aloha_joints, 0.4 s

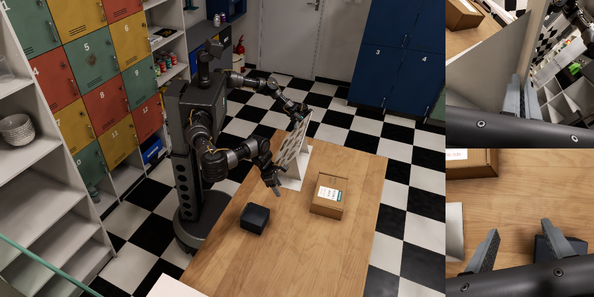R joints 118 64 -114 126 -71 -12 -31, 498 -400 200, 42 0 -91, 0 -100 0, 60. L joints 66 37 -113 54 56 76 -45, 567 196 131, -18 -98 -2, -85 15 50, 3. Torso joints 760. Base. Camera 490 -1438 1305, -18 75 -64, 98 21 -3
[1.160, 0.638, -1.979, 0.949, 0.982, 1.335, -0.777, 0.03, 2.059, 1.124, -1.997, 2.203, -1.247, -0.205, -0.535, 0.54, 0.760, 0.000, 0.000, 0.000]

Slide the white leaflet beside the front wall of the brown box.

[1.150, 0.607, -1.955, 0.940, 0.971, 1.340, -0.779, 0.00, 2.059, 1.126, -1.997, 2.203, -1.246, -0.205, -0.536, 0.54, 0.760, 0.000, 0.000, 0.000]
